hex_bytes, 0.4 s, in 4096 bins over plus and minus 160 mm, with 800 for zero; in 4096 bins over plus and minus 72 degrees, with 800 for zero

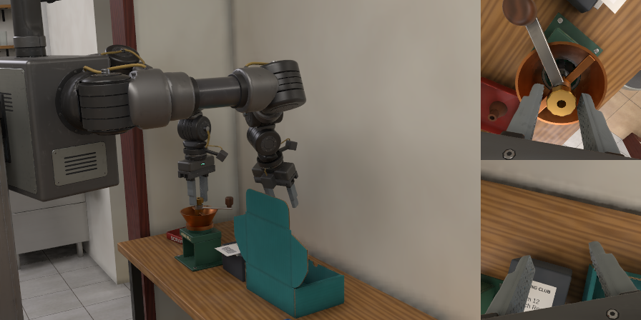R 99 465 1684, 24 91 35, 82 0 -57, 60. L -140 476 1777, 0 100 0, -60 0 -80, 38. Base. Camera 664, -1 20 98, 100 4 0

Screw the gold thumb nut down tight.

80080080080080080073C8058007FF7FF7FD2A9A77800800800
